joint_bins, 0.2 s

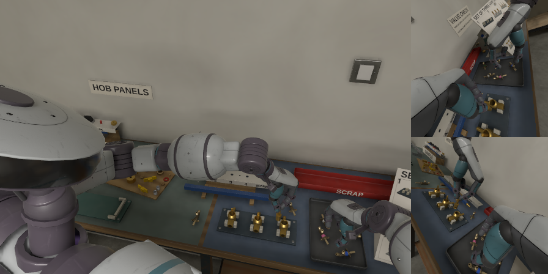R joints 110 66 -118 99 113 -26 -30, 689 -323 98, 3 12 -99, 70 70 11, 28, tips 21 24 153, 22 91 155, 9 54 93. L joints 77 19 -70 101 41 -80 44, 676 -141 125, -6 4 -100, -87 49 8, 0, tips 31 -50 153, 30 -69 152, 8 -44 93. Torso joints 525. Base. Camera -62 -386 954, 66 47 -59, 56 -82 -3

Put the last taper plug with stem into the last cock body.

128 128 128 128 129 128 127 59 128 128 128 128 128 128 128 128 128 126 122 129 128 112 112 157 0 128 128 128 128 128 128 128 128 128 128 128 128 128
